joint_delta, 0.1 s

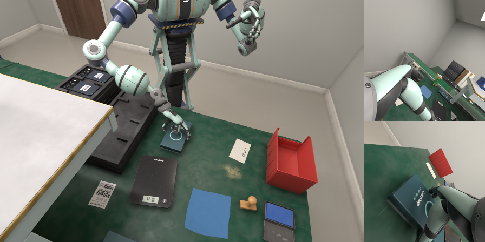R joints 49 54 -82 99 23 -34 20, 559 -256 20, 31 -25 -92, 69 72 4, 96, tips 15 6 112, 24 126 113, 3 120 122, -10 40 66. L joints 40 22 -14 137 46 -89 89, 486 61 459, 17 -88 -44, -98 -19 0, 96, tips 15 12 123, 21 -106 124, 4 -106 125, -13 -107 122. Torso joints 448. Camera 1102 -531 789, -58 34 -74, 44 89 6

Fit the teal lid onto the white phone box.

R516471493466517499487491t500507499i500497502m500489503r500500500 L500500500499500501499500
